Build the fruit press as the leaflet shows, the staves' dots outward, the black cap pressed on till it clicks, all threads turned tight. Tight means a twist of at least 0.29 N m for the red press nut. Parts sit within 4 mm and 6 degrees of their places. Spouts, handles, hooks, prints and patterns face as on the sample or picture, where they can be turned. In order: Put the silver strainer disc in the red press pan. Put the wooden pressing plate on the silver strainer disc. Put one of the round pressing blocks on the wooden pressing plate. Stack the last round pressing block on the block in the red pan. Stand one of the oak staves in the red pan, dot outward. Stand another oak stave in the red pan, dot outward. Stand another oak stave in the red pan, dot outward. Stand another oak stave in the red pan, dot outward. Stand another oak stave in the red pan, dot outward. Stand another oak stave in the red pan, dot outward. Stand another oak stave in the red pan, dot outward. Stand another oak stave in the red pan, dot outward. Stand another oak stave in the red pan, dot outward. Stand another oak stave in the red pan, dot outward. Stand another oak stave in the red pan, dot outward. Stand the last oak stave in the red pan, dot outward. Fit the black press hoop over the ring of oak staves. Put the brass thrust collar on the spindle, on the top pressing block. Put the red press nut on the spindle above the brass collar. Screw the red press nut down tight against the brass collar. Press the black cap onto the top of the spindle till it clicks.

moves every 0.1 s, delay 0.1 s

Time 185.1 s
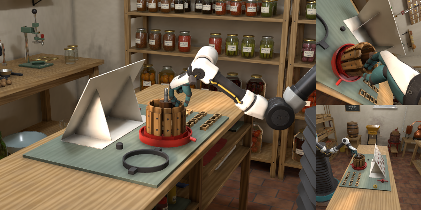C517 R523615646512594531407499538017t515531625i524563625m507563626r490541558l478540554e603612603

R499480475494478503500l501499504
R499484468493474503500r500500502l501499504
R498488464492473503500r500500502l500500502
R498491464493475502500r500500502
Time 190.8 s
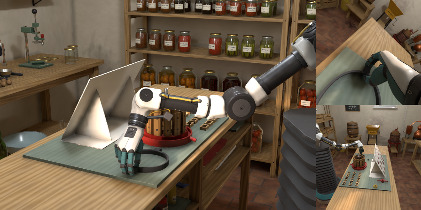C517 R480651575500600500457500410028t515527624i523569625m506569624r490540563l479539557e566600591

R502493500497501501500m499477491l500500498
R502487501494500503500r500500497l500500498
R503479504491500505500i496478493l500500498
R504472506487500507500t504539482m499479491r500501497l500501498
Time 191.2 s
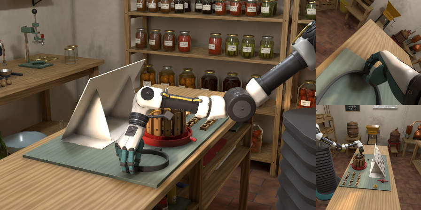C517 R480650575499600496457496410028t515527624i525569625m506569625r491540560l479539555e568601592

R506467509483500508500t504537484i497480494m499480492l500501498
R507463511482500508500t504535485l500501498
R507462512483500508500i498481494m500481492r499501499
R507461511485500507500t504534486m500482493l500501499
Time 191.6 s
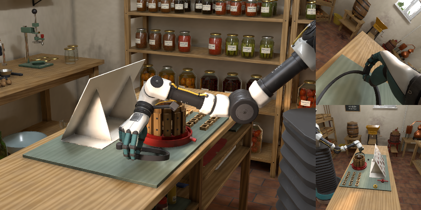C517 R482638578488596476459473413028t514526624i523569625m505569625r491541557l479541552e573606603

R506460510487500506500t503533487i499483495r499501499
R506457508489500505500t503533487i499484495m500484494r500502499
R506456508492501504500t503533487i499485496m500486495
R508453509494502503500t503533488i498487497m499487496
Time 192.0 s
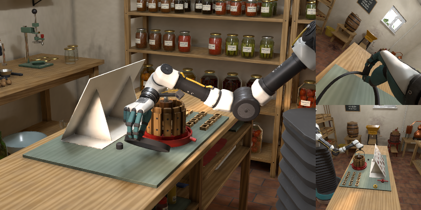C517 R483623582480588458462453420028t515524624i524567625m506567624r490542556l478542551e577607614

R512452511497504502500t502532488i498488497m499488496
R517450515498505501500t502531489
R521448519500507500500t502529490i499489497m500489497
R524448523500508500500t502528490
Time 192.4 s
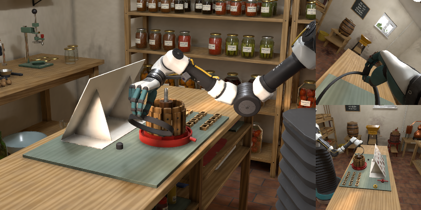C517 R487605586475585453460447426028t514524625i523567625m506567624r490543556l478542551e581605625

R525449526501507500500i499490497m500490497
R525452530501505499500t502527491
R524455535501504499500
R522461540t502530489m499489496
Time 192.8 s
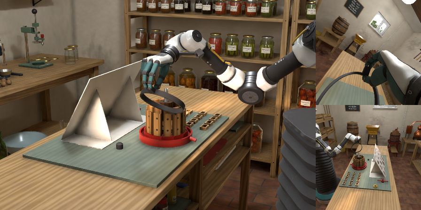C517 R496585597470584456453446430029t514524624i524567625m507567624r490543556l478542551e589598643

R520466545
R516474550501499499500t502532489i499489497m499488496
R513482553501497499500t503534487i498487496m499487495
R508495554500495500500
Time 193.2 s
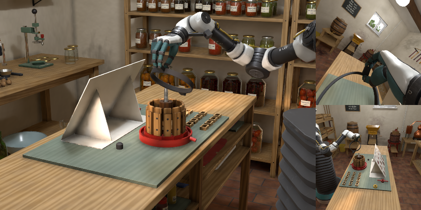C517 R504573615470585456452447431029t514524624i524567625m506567624r490543556l478542551e600578663

R503508553500493500500
R499519547501492500500t503535486
R497524539501492499500
R497523528501494499500
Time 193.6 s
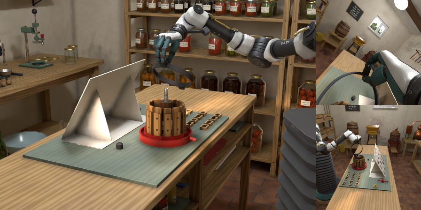C517 R505575636473584453458446427028t514524624i523567625m506567624r490543556l478542551e601571666

R498517517501496499500t503536486i499486496
R500509507502497499500
R501502502
Rt503534487i499487496m500487496
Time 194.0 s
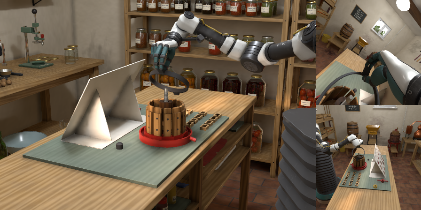C517 R504583645476584451462446425028t514524624i524567625m506567624r490543556l478542551e594574662

hold
Rt503532488i498489497m500488496
hold
Rt503531489m499489496
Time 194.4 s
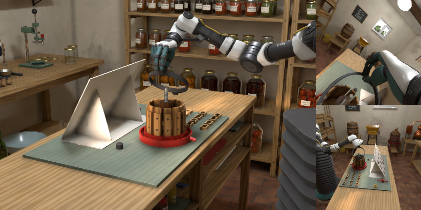C517 R504583645477584452463446424028t514524624i524566625m507567624r490543556l478542551e593575661

R502497498
hold
Ri499489497
Rt503532488
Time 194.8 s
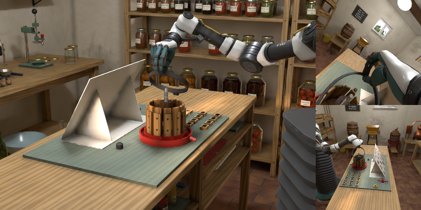C517 R504583645477584452463446424029t514524624i523567625m506567624r490543556l478542551e593575661

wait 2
R502500497502500499500
R501504496503501498500
R500511493504501497500
R499517491505501497500
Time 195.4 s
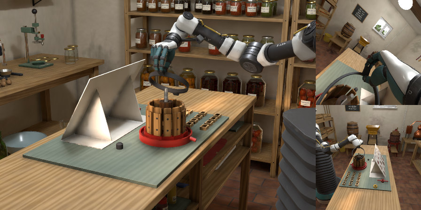C517 R504585645477585453462448424029t514524624i523567625m506567624r490543556l478542551e594575661

R497521489507501496500
R496521489509501496500
R496521487512500495500
R496521486514500494500
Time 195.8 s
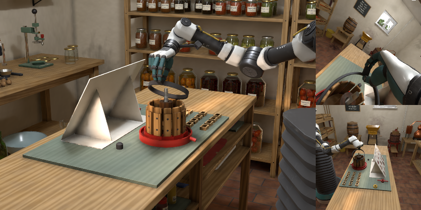C517 R502594642481590460458456421029t514524624i523567625m506567624r490543556l478542551e592580658

R495521485515500493500
R495520486515501492500
R496519488515500493500
R497518489515500493500
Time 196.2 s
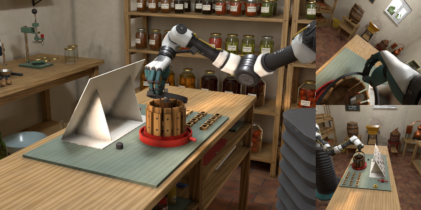C517 R500604637489597477455474414029t514524624i523567625m506567624r490543556l478542551e587586651

R498515491513500494500
R499513493510500495500
R499510495509500496500
R500508495508500497500
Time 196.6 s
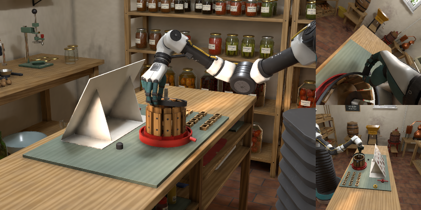C517 R499611635497600493454492412029t514524624i523567625m506567624r490543556l478542551e581591643

R500505496506500498500t504533488i499488497
R501502497504500498500
hold
hold
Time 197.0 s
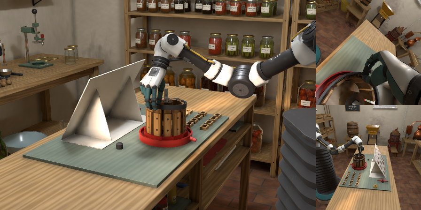C517 R498615634501600500454500411029t514524624i524567625m506568624r490543556l478542551e579593638

Rt503531489m500488497
R501497499
hold
R501498499t502516496i499494499m499494499
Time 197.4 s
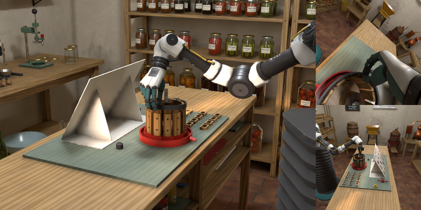C517 R498615634501600501454501411029t514524624i524567625m507568625r490543556l478542551e579593638

Rt501500500i499500500m499500500
R502498499500500500500t500498500i500502500m500502500
Rt500496500i500504500m500504500
Rt500493500i500507500m500507500r500499502l500499501
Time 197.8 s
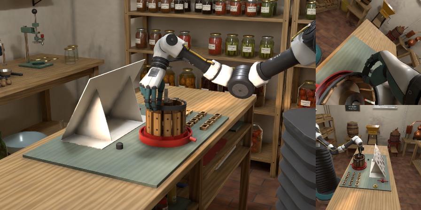C517 R498615634501600500454501411032t514523625i524569625m506569625r490543556l478542551e579593638

Rt501495500i500505500m500504500r500497503l500498504
Rt501498500r500499505l500499503
Rt501501500r500499503l501499505
R501496499r500500502
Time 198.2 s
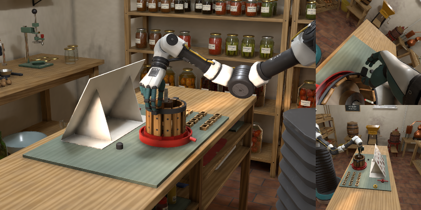C517 R498615634501600500454501411043t515517625i524575625m507575625r490541559l478540554e579593638

R501493499r500500502l501499504
R501488499r500500502l500500502
R501483499r500500502l500500502
R501481499r500500502
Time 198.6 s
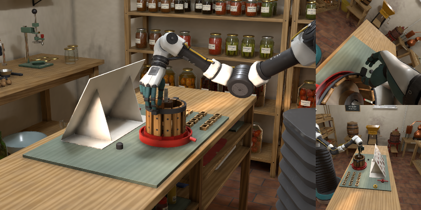C517 R498613634501600500454501411042t515518625i524575625m507575625r490541563l479539559e578592638

R501484499r500500502
R502490498r500500502
hold
R501497499
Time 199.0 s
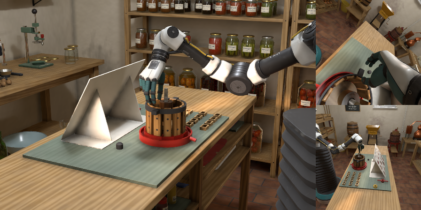C517 R498608634501600500454501411042t515518625i524575625m507575625r490541565l479539560e577590638

hold
R501498499
R502498499501501500500t500495500i500506500m500506500
R502495498500504500500t500493500i500508500m500508500
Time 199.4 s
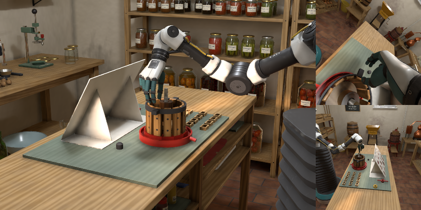C517 R498608634501600500454501411042t515518625i524575625m507575625r490541566l479539560e577590638

R502491498500509501500
R502484496500518501500
R503480495500526500500
R503476494500531500500
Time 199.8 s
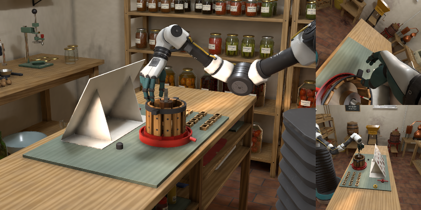C517 R498605633501600501443501418056t515512625i524582625m507582625r490541566l479539560e579591640

R504477493500532500500
R504478492500532501500
R503480493500530501500
R502484494500524500500
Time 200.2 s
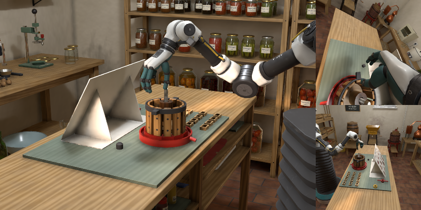C517 R500596631501600500414501449056t515511625i524582625m507583625r490541566l479539560e583594642

R502489496500516500500
R502494497
hold
R501498499
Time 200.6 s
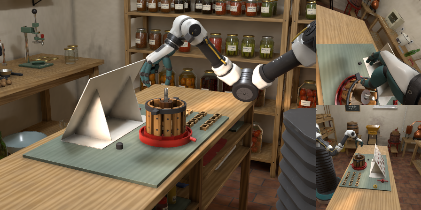C517 R500592630500600500404500472056t515511625i524582625m507583625r490541566l479539560e582596638

R501498499500500500500
hold
hold
hold
B499498502
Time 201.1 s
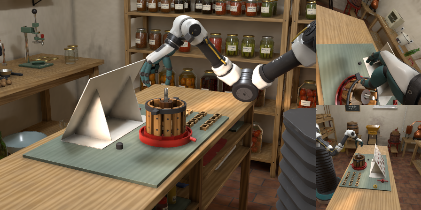C517 R500592630500600500404500472056t515511625i524582625m507583625r490541566l479539560e582596638

B497495504
B495492505
B493489507
B492487509
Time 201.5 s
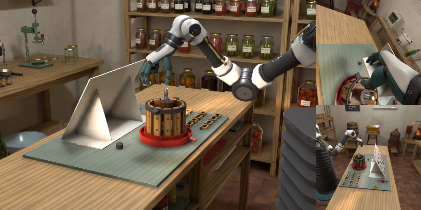C517 R500592630500600500404500471056t515511625i524582625m507583625r490541566l479539560e582596640

B490484511
B489482512
B488479514
B486477515
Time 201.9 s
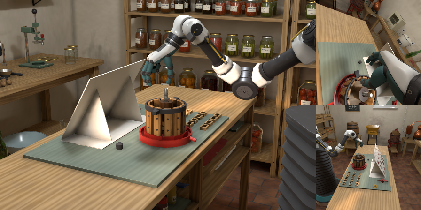C517 R501592633500600500405500468056t515511625i524582625m507583625r490541566l479539560e583596645

B485475517
B484473518
B482470520
B481469521
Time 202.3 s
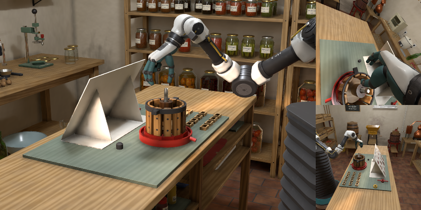C517 R503592638500600500407500463056t515511625i524582625m507583625r490541566l479539560e584596653

B480467523
B479465524
B479464524
B478462525
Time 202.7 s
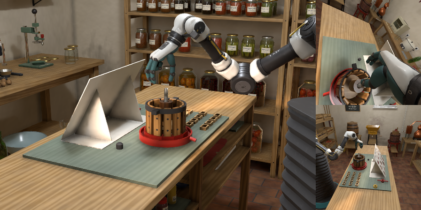C517 R504592643500600500410500457056t515511625i524582625m507583625r490541566l479539560e584596664

B477461526
B477461527
B476460527
B475458528
